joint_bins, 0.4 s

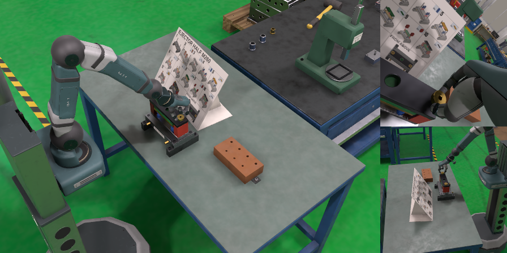R joints 12 7 134 2 0, 500 -75 184, 1 0 -100, 98 -20 1, 12, tips 15 28 124, 15 66 125, 7 44 63. Torso joints 644. Base. Camera -210 -1077 1411, 42 55 -72, 79 -61 -1

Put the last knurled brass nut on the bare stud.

128 129 128 126 128 49 128 117 130 127 138 130 128 128 128 128 128 128 128
